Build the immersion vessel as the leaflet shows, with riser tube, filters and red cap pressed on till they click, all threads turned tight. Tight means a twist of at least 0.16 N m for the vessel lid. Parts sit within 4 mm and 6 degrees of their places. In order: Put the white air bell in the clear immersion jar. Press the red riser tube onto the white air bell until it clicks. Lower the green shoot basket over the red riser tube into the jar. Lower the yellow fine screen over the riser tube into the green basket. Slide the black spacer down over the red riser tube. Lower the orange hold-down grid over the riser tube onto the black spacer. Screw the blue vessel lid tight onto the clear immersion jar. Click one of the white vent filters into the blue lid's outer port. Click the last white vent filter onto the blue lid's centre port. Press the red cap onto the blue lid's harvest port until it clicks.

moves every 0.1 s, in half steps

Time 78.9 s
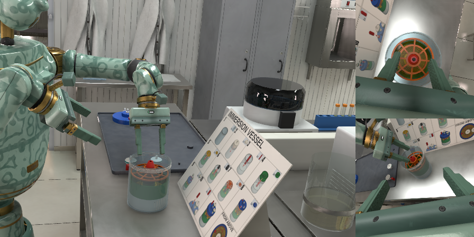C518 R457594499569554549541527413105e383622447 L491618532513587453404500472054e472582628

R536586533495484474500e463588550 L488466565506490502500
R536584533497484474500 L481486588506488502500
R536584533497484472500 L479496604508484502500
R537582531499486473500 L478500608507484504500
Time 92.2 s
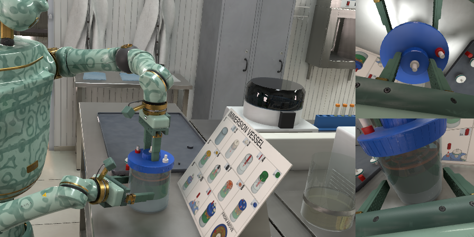C518 R486644526570523568569500428105e377654482 L491622531499600500468500595051e465567599

L503506503502610501500
L503506503502572501500
hold
hold
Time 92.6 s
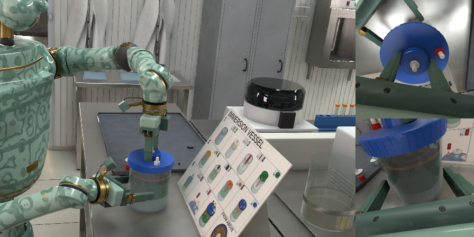C518 R486644526570523568569500428105e377654482 L491622531500600500520500598051e465566599

hold
L501502502502500499515
L503496503
L502474501500498500500
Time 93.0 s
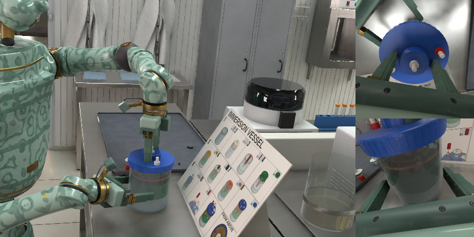C518 R486644526570523568569500428105e377654482 L491622532500600500520500598066e465565599

L498458499500486500500
L498468499500446500500
L500488500501404498500
L502498501499386498500e503510503
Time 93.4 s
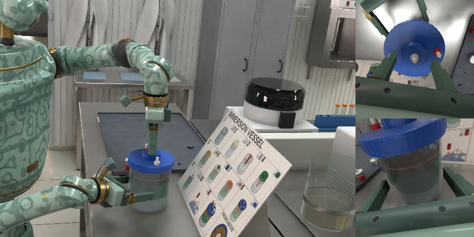C518 R486644526570523568569500428105e377654482 L491616532500600501482499598066e464563598

L500498500499382498500
L498500501498382499500
L498500501499382498500
L500500500499382498500
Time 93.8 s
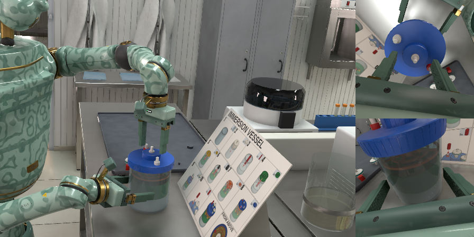C518 R486644526570523568569500428105e377654482 L491616532500600500413500550066e464565598

L500498500499380498500e503516503
L498498499498382499500
L498500501498380499500
L499500502499380498500
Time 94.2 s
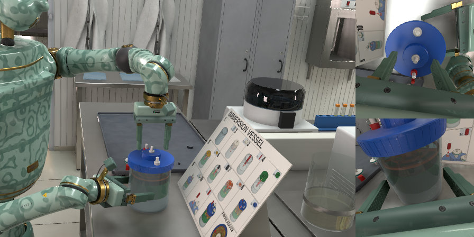C518 R486644526570523568569500428105e377654481 L491616532500600500406500465066e465568599

L498500499499380498500
L498498499499382498500
L498498499500382500500
L500500500500382500500
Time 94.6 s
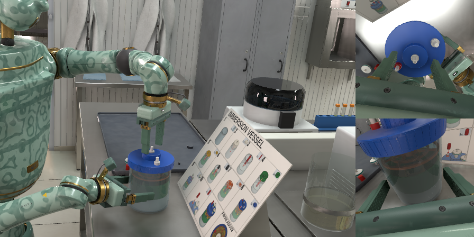C518 R486644526570523568569500428105e377654482 L491616532500600500467500406066e465570598

L500500500499382498500
L498498499499380498500e502520499
L498498501499380498500
L498500499498382499500
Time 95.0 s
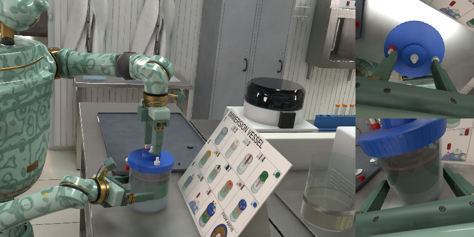C518 R486644526570523568569500428105e377653482 L491616532500600500551500414066e466573598

L500500500498382499500
L500500500500380500500
L498502501501386498500
L498510501501408498500
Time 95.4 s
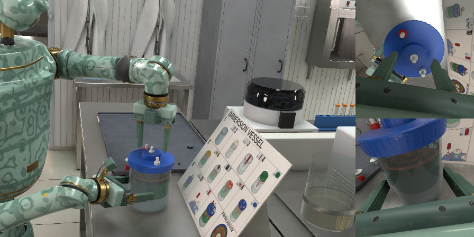C518 R486644526570523568569500428105e377653482 L491616532500600500599500483066e466576597

L499518502498434499500
L500524500498464499500
L498526499
L498516499
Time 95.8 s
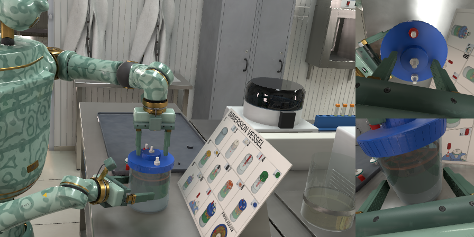C518 R486644526570523568569500428105e377653482 L491621532500600500599500515066e466581598

hold
hold
hold
hold
L498498499500500500460
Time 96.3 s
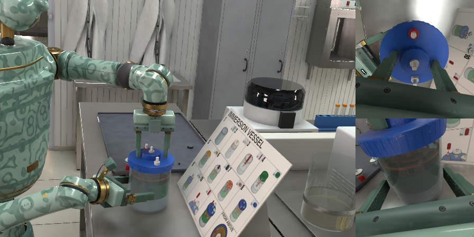C518 R486644526570523568569500428105e377653482 L491622532500600500599500515061e466581598

L498498501500500500460
L499500502500500500460
L500500500500500500490
L500500500500504500490
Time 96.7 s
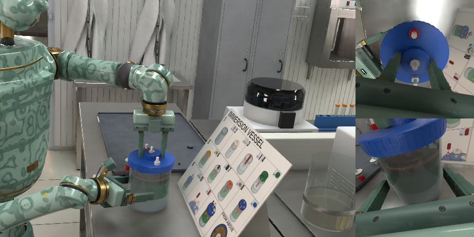C518 R486644526570523568569500428105e377653482 L491622532500600500599500515051e466581598

R501500502 L500500500500524500490
R505500505 L499502502502548501500
R506498508 L499504502502580501500
R505498505 L499504502502602501500
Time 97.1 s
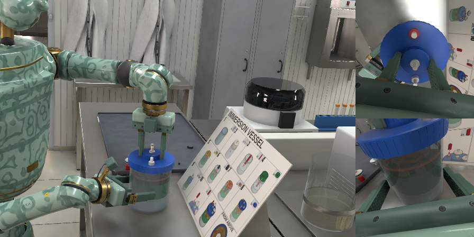C518 R486644527570523568570500428105e378653482 L491622532500600500596499471051e466580599

R503500503 L499506502501614502500
L500506500503618503500
L499508502504618501500
L499508502504616501500
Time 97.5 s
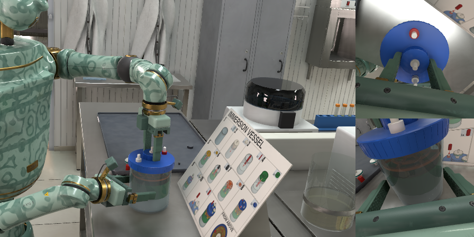C518 R487644527570523568569500428105e378653482 L491622532501600499541498409051e467576599

L499510502504616501500
L500510500506618502500
L500512500506616502500
L500512500506616500500
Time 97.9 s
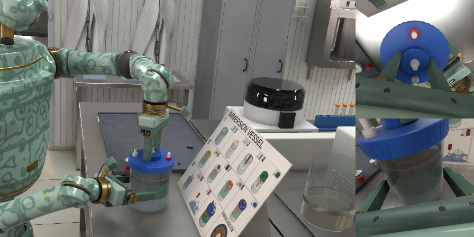C518 R487644527570523567569500428105e378653482 L491622532500600498458498409051e466572600

L499514502504616499500
L500514500504616499500e498496493
L500514500504616499500e498500493
L500516500504616499500e498500493
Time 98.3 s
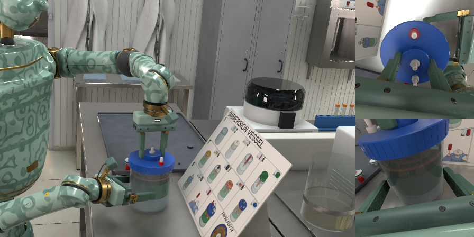C518 R487644527570523567569500428105e378653482 L491622532499600499404499472051e466570600

L498516499504616499500
L498518499504616499500
L498518499502616499500
L498518499502616499500
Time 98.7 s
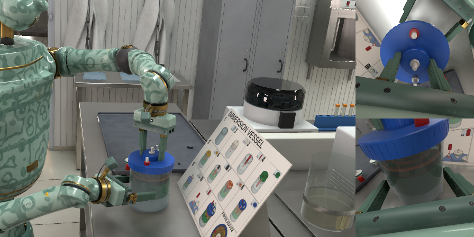C518 R487644527570523567569500428105e378653482 L491622532500600499416500554051e465568599

L498520499502618501500
L498520499502614501500
L498520499502588501500
L498520499502562501500
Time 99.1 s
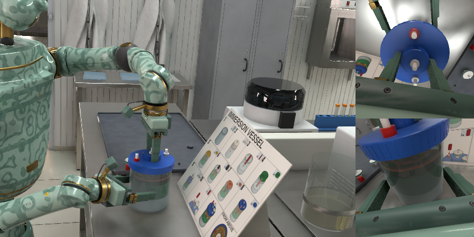C518 R487644527570523567569500428105e378653482 L491623532500600499473501596051e465566599

L498520501502548501500
L498520501502544501500
L498520501504544501500
L498520501504544501500
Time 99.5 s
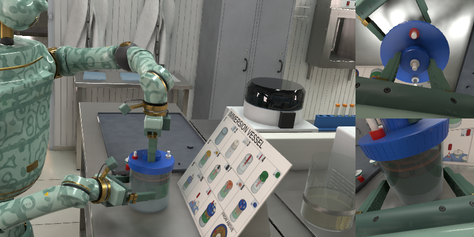C518 R487644527570523567569500428105e378653482 L492623532500600499504501600051e465565599

L498520501504528501500
hold
L498520501502506501500
hold
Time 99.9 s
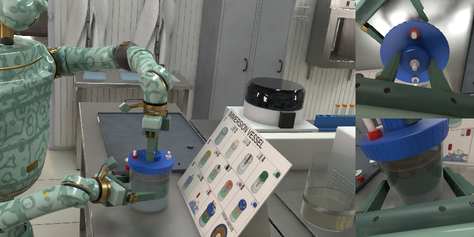C518 R487644527570523567569500428105e378653482 L491623532500600499511501599051e465565599

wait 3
R504500501
hold
hold
R504500501500500500505 L498510501502504501514
R501498498 L498500501
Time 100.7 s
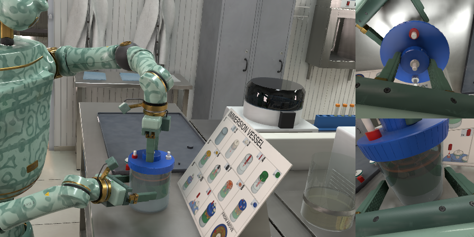C518 R487644527570523568569500428110e378653482 L491623532500600499512501599064e465565599

R482494482e481504495 L498484501
R458488463 L498460499
R444484449 L496436501502498501500
R443482438498502501500 L495424509502494501500
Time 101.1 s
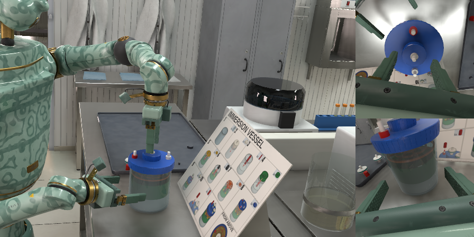C518 R478642518570523567569500428110e372653478 L491613532500600500512500599065e463561598

R457476432492510508500 L490438528501484504500
R476470429487518517500 L483462551500470508500e513484556
R496468434483524522500 L475486574498456514500
R508468442483526524500 L468504591498444516500
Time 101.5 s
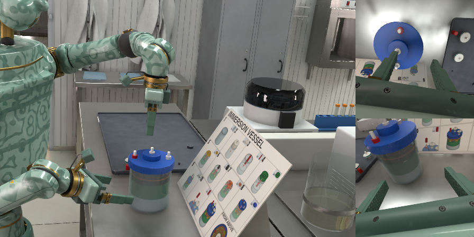C518 R474636503575539554558501419110e367648467 L487606544493600498487501599065e465556609

R513468446483526524500 L463510600497438518500
R513470447485524525500 L463510600495438519500
R513470447487524525500 L463510600493438519500
R513470447486524527500e551448460 L464512598491438516500
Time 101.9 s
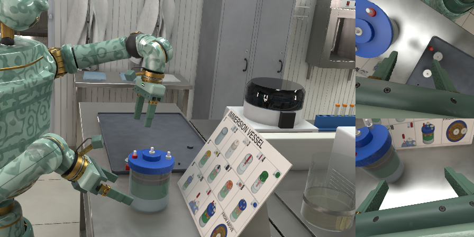C518 R477629492574557535542501409110e375638457 L480608565484598488445501583065e468561636

R511468447486526527500e551438458 L465512596489436516500
R510470449488526528500e545422450 L468516593485434515500
R508472450492524527500e538414453 L472530586484432514500
R507474454493522525500e533422464 L475546574482428512500
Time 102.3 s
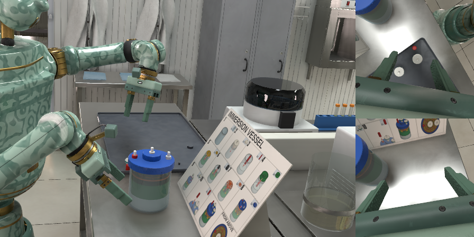C518 R479623481566574517524500403110e385623448 L474613584485594469412501547065e461572665

R504482472496512515500e520452481 L483564553481428509500
R501492490498504506500 L490578535481432507500
L496584515482438505500
L501582504483446501500
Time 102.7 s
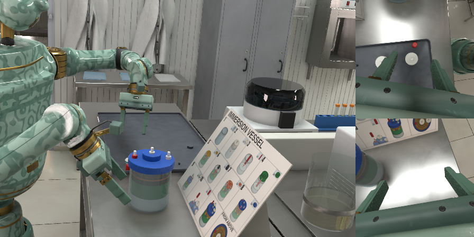C518 R480621478563577513520500402110e388616445 L472630590500588453400500500065e448584682

L504574499485454500500
L502562499488462499500
L501536498494476498500
hold
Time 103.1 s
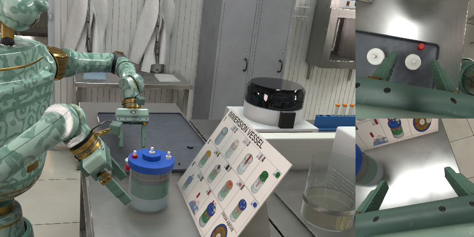C518 R480621479563577513521500402110e388616445 L473641590512585449403500477065e444590686

L500500500
hold
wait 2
R498500499
R496498499
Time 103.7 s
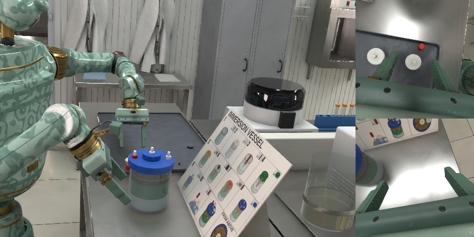C518 R480621478563577513521500402110e388617445 L473641590512585449403500478065e444590686

hold
hold
hold
L496518499500502500493
L495534496
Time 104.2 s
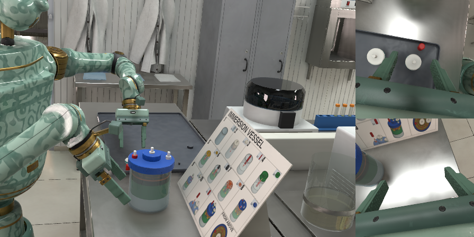C518 R479621478563577513521500402110e387616445 L473642590512585449402500478057e444590686

L496538499
L498534499
L498530499
L498528499
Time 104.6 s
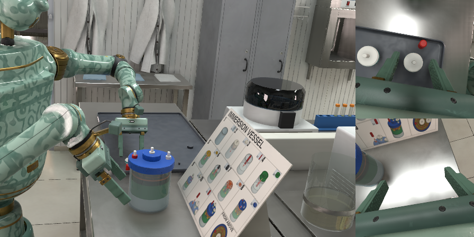C518 R479621478563577513521500402110e387616445 L473650589511585449402500479058e444593685

L499526502
L499524502e502502499
L498514499
hold
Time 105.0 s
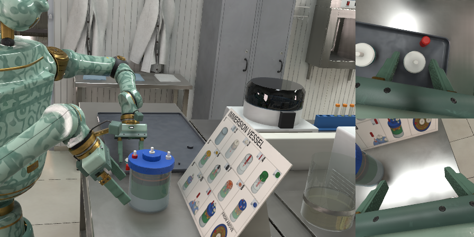C518 R479621478563577513521500402110e387617445 L473655589512585449402500478058e445594685

hold
hold
hold
L499500502500502500460
L499500502500502500460
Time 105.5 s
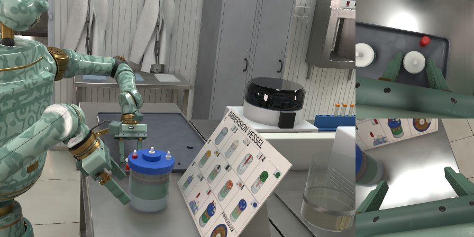C518 R479621478563577513521500402110e387617445 L473655589511585449402500479039e445594685

L500498500500500500460
L500498500500500500490
L500496500498500499490
L500478500500498500490
L500454500500496500500
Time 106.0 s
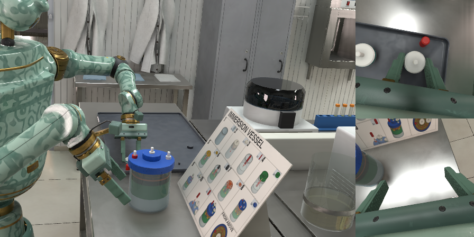C518 R479621478563577513521500402110e387617445 L473653589511585448402500478038e444593685

L502428499500488500500
L505410495500478500500
L510400486500470500500
L517396476500466500500
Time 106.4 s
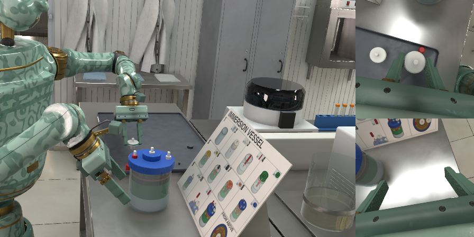C518 R479621478563577513521500402110e387617445 L474635588519585450407500464038e445588685

L525402463500462500500e546462455
L528410452500462500500e557458437
L533424441501462498500e564460422
L540436430501460498500e564456406
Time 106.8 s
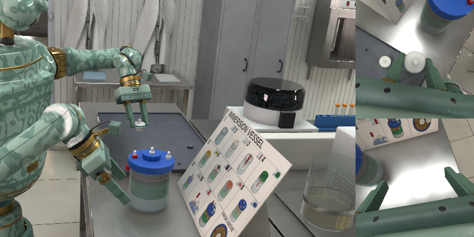C518 R479621478563577513521500402110e387617445 L480616578531585458420500440038e457580673

L546450419501462498500e558456396
L547462414501464498500e550464387
L548476410501466498500
L549486408499468498500
